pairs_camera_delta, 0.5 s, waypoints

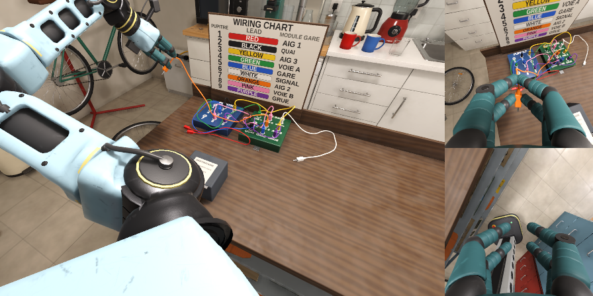R 431 387 85, 0 72 69, 18 68 -71, 25, tips 19 -20 131, 19 20 131, -19 20 131, -19 -20 131. L -162 -270 614, 44 23 87, 72 48 -50, 0, tips 19 3 131, 19 -7 132, -19 -12 131, -19 10 131. Base. Head 66 44. Camera 534, 0 -72 -69

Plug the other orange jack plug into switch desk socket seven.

R: position x=+0 y=+0 z=+0 grip=-1 thumb thumb_x=+0 thumb_y=+0 thumb_z=+0 index index_x=+0 index_y=+1 index_z=+0 middle middle_x=+0 middle_y=+0 middle_z=+0 ring ring_x=+0 ring_y=+0 ring_z=+0 | L: position x=+42 y=+21 z=+23 rotation rx=+1.4 ry=+1.0 rz=-1.1 thumb thumb_x=+0 thumb_y=-1 thumb_z=-1 index index_x=+0 index_y=+4 index_z=-4 middle middle_x=+0 middle_y=+5 middle_z=-2 ring ring_x=+0 ring_y=-5 ring_z=-2 | base forward=+0 left=+0 turn_left=+0.0 | head pan=-0.1 tilt=+0.0
